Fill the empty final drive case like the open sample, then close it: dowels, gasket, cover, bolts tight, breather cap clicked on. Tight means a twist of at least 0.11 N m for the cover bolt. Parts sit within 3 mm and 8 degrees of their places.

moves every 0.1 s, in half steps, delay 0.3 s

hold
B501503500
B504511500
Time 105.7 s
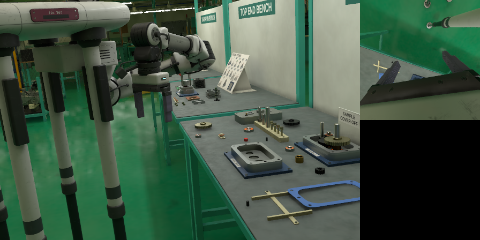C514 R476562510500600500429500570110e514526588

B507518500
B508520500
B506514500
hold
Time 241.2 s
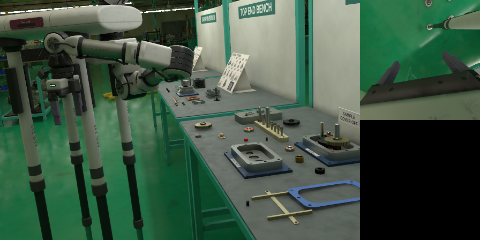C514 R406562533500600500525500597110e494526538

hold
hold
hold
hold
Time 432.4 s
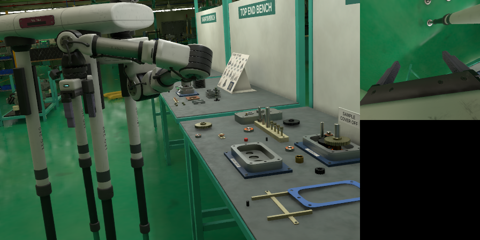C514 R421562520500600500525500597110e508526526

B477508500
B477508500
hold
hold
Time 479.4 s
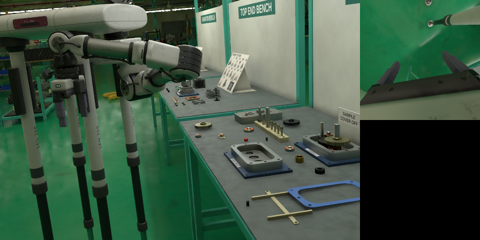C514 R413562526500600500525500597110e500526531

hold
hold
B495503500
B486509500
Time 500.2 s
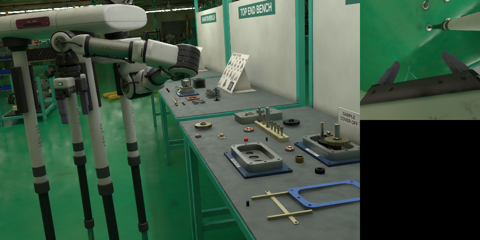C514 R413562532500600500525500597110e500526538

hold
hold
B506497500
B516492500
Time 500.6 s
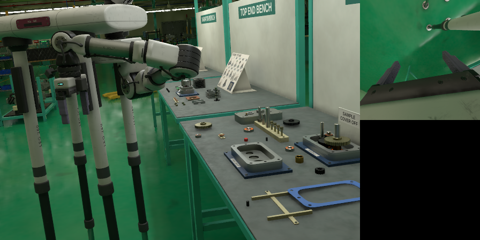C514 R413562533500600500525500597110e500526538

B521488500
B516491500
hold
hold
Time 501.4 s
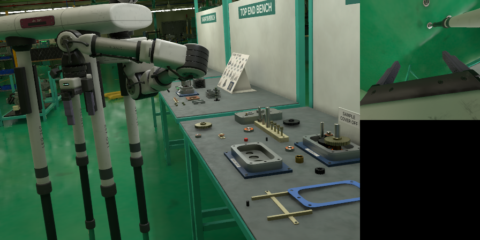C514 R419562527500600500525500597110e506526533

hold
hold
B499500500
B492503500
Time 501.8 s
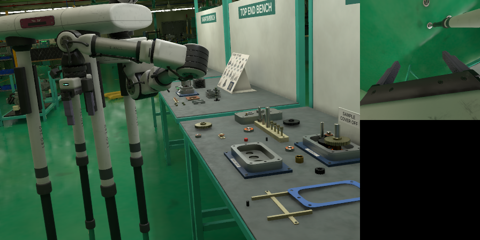C514 R419562527500600500525500597110e506526533

B482508500
B477511500
B483508500
hold
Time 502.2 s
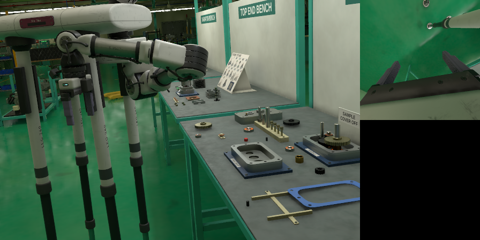C514 R416562529500600500525500597110e503526535

hold
hold
hold
hold
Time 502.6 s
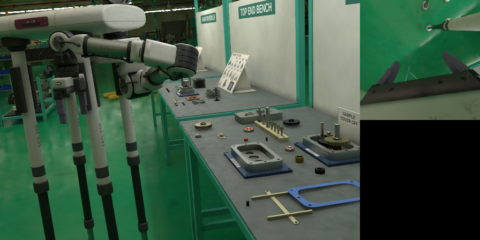C514 R412562532500600500525500597110e499526538

hold
hold
hold
B501500500
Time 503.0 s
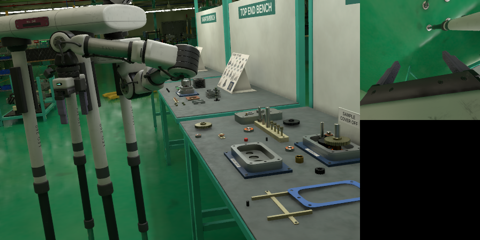C514 R412562532500600500525500597110e499526538

B508496500
B517491500
B522488500
B517491500
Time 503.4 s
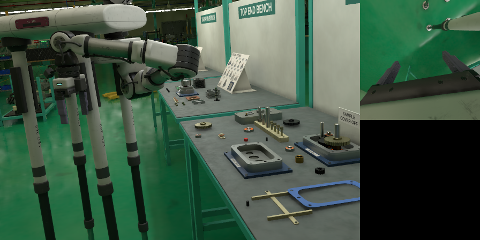C514 R413562532501600500525500597110e500526537

hold
hold
hold
hold
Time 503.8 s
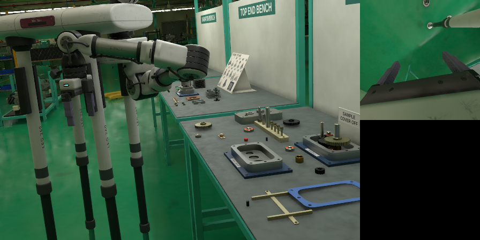C514 R419562526500600500525500597110e506526532

hold
hold
hold
B497502500
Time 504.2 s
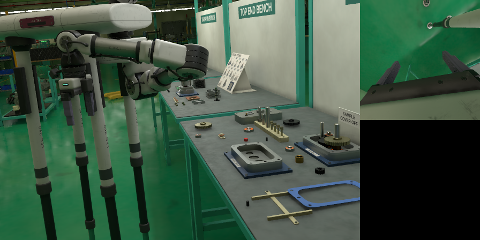C514 R419562527500600500525500597110e506526532

B489506500
B481511500
B482511500
B490506500
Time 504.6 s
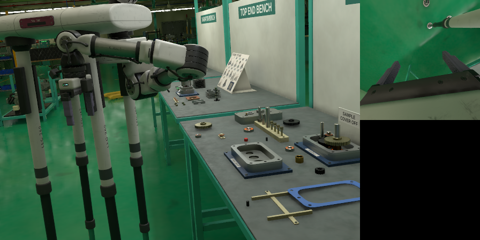C514 R418562527500600500525500597110e505526533

hold
hold
hold
hold
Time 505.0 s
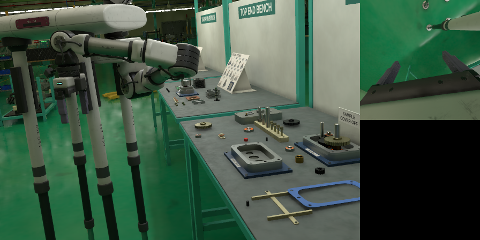C514 R413562533500600500525500597110e500526538

hold
hold
hold
hold
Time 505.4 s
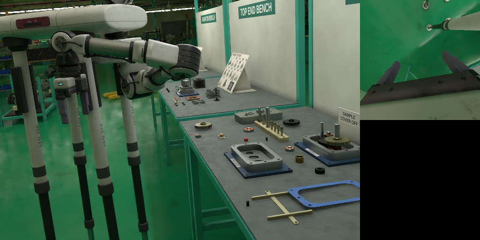C514 R413562532500600500525500597110e500526538

B504498500
B512493500
B519488500
B518489500
hold
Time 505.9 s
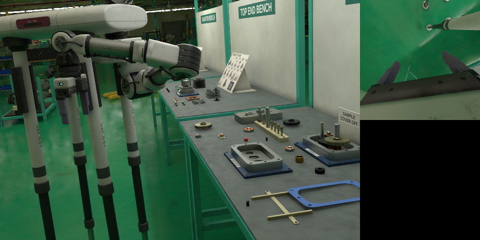C514 R414562532500600500525500597110e501526537

hold
hold
hold
hold
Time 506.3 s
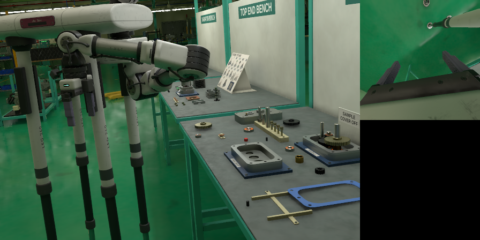C514 R419562526500600500525500597110e506526532

hold
hold
hold
hold
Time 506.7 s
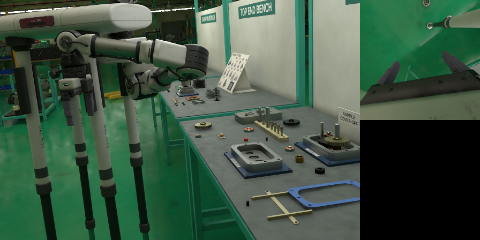C514 R419562527500600500525500597110e506526532

B495502500
B486507500
B479511500
B482510500
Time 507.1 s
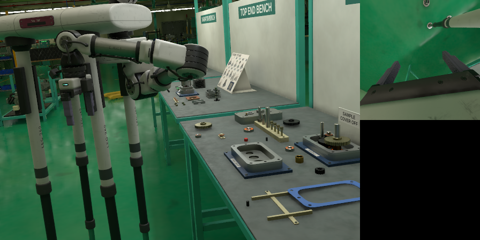C514 R418562527500600500525500597110e506526532

hold
hold
hold
hold
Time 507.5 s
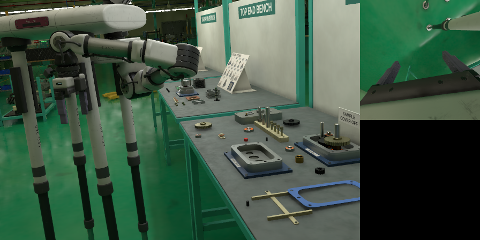C514 R412562533501600500525500597110e500526538

hold
hold
hold
hold
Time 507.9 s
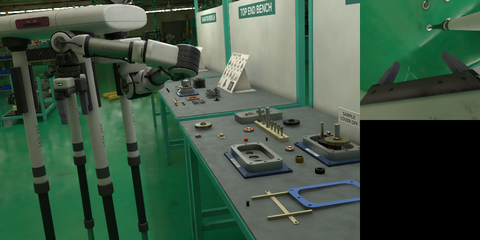C514 R413562532500600500525500597110e500526538

hold
B499496500
B496488500
B494481500
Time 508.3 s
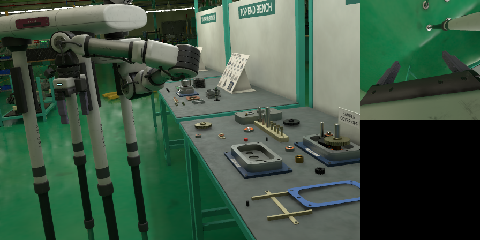C514 R413562532500600500525500597110e500526538

B494480500
B497487500
hold
hold
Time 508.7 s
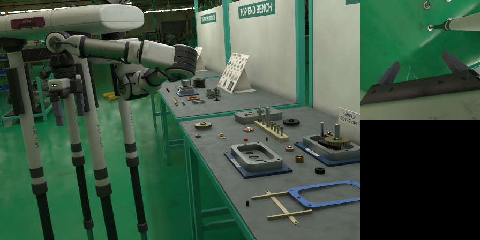C514 R409562526500600500525500597110e496526532

hold
hold
hold
hold
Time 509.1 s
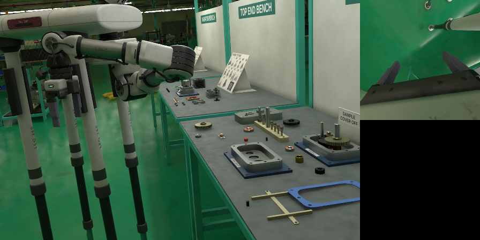C514 R409562525500600500525500597110e496526531

B500501500
B501506500
B503515500
B504521500
B504520500
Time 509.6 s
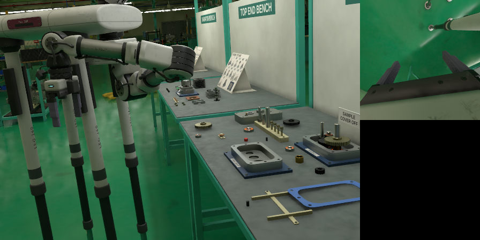C514 R409562526500600500525500597110e496526532

B502512500
hold
hold
hold
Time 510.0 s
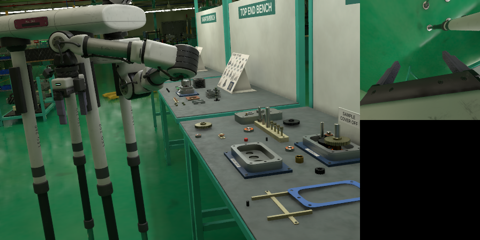C514 R412562533500600500525500597110e500526539

hold
hold
hold
B501499500
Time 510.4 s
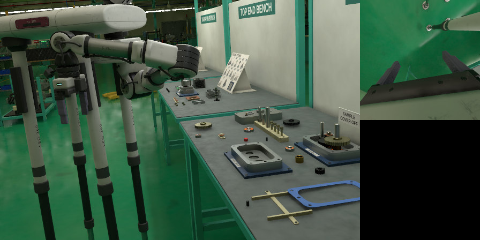C514 R412562533500600500525500597110e499526538

B509496500
B520491500
B525489500
B519492500
hold
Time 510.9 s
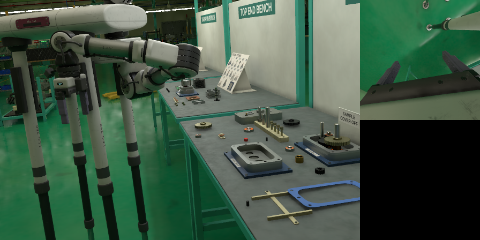C514 R415562531501600500525500597110e503526536

hold
hold
hold
hold
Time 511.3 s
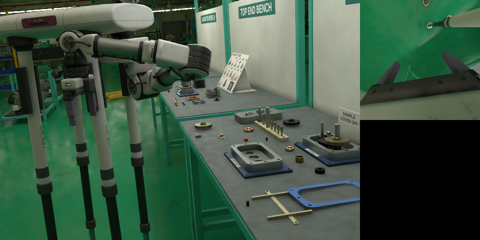C514 R420562527500600500525500597110e507526532

hold
hold
B494503500
B484508500
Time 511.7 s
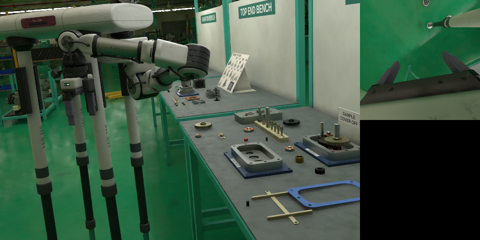C514 R420562527500600500525500597110e507526533

B478511500
B483509500
hold
hold
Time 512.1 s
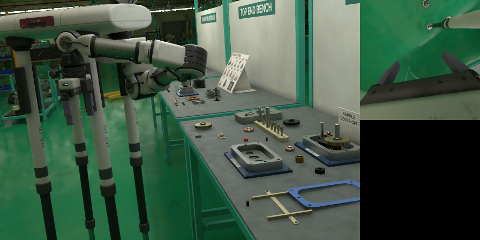C514 R416562530500600500525500597110e504526535

hold
hold
hold
hold
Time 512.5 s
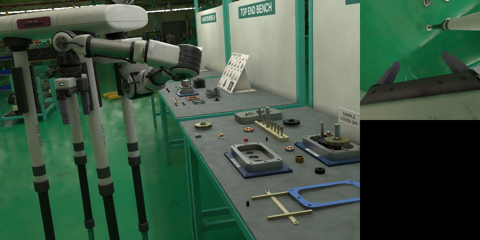C514 R414562532500600500525500597110e501526538

hold
B493502500
B482506500
B474508500
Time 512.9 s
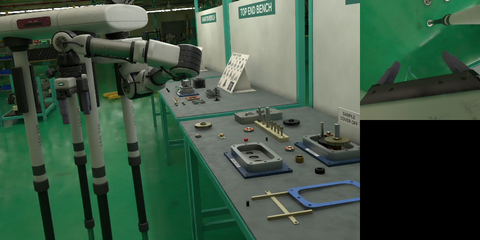C514 R414562532500600500525500597110e501526538

B478507500
hold
hold
hold
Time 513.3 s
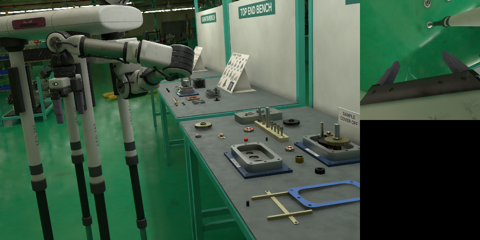C514 R405562538501600500525500597110e493526543

hold
hold
hold
hold
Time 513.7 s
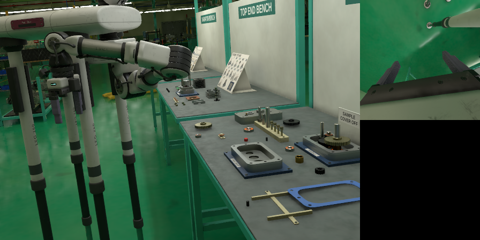C514 R406562537500600500525500597110e493526543

hold
hold
B505498500
B515494500
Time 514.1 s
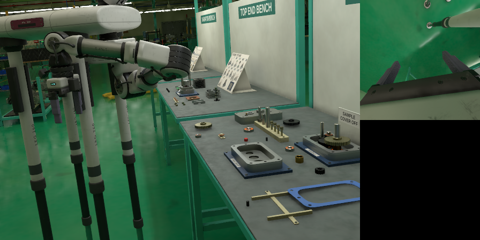C514 R406562537500600500525500597110e493526543

B523491500
B522491500
hold
hold
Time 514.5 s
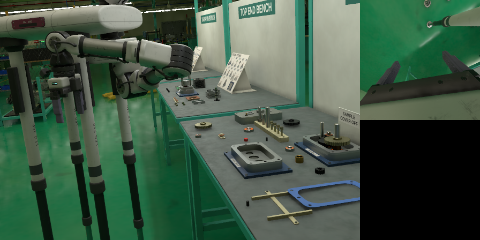C514 R410562534500600500525500597110e498526539

hold
hold
hold
hold
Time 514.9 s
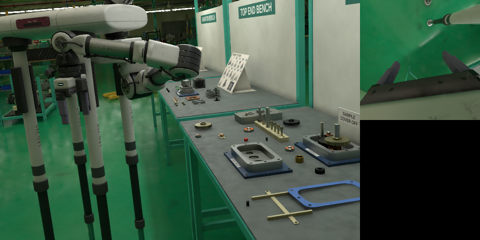C514 R413562532500600500525500597110e500526537

hold
hold
hold
B504498500
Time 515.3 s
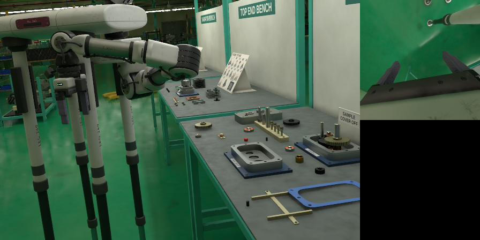C514 R413562532500600500525500597110e500526538

B513493500
B521490500
B519491500
hold
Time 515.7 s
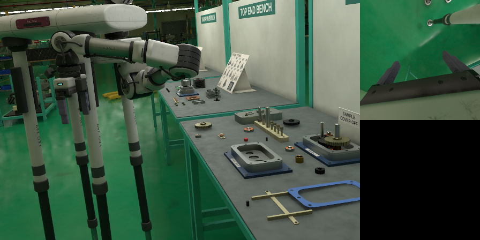C514 R413562532501600500525500597110e501526537

hold
hold
hold
hold
